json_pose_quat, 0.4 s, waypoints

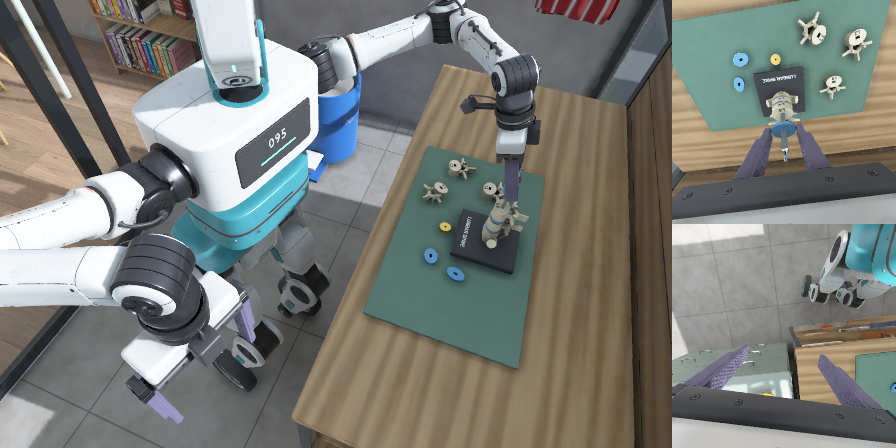R 347 -371 280, 0 0 -100, 0 100 0, 128. L 539 293 214, 30 8 -95, -27 96 0, 45. Base. Camera 600 -444 889, -35 50 -79, 80 60 2
{"right": {"position": [0.347, -0.371, 0.280], "rotation": [0.000, 0.000, -1.000, 0.000], "gripper": 0.128}, "left": {"position": [0.539, 0.293, 0.214], "rotation": [0.155, -0.133, 0.979, 0.020], "gripper": 0.045}, "base": [0.000, 0.000, 0.000]}

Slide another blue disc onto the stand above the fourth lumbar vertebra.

{"left": {"position": [0.539, 0.293, 0.163], "rotation": [0.155, -0.132, 0.979, 0.019], "gripper": 0.066}}
